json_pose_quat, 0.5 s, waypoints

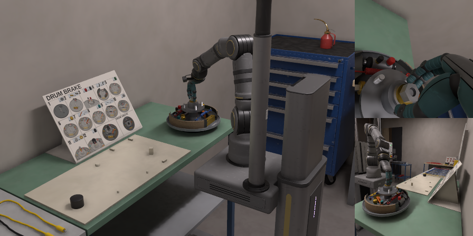R 461 -244 1002, -2 1 -100, 78 -63 -2, 35, tips 13 16 105, 20 63 105, 6 63 105. Base. Camera -596 1320 1689, 55 -74 -38, -81 -58 -3
{"arm": {"position": [0.461, -0.244, 1.002], "rotation": [0.011, -0.903, -0.429, 0.005], "gripper": 0.035, "thumb": [0.013, 0.016, 0.105], "index": [0.020, 0.063, 0.105], "middle": [0.006, 0.063, 0.105]}, "base": [0.000, 0.000, 0.000]}

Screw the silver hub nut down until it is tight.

{"arm": {"position": [0.463, -0.247, 1.006], "rotation": [0.001, -0.566, -0.824, -0.002], "thumb": [0.013, 0.015, 0.105]}}
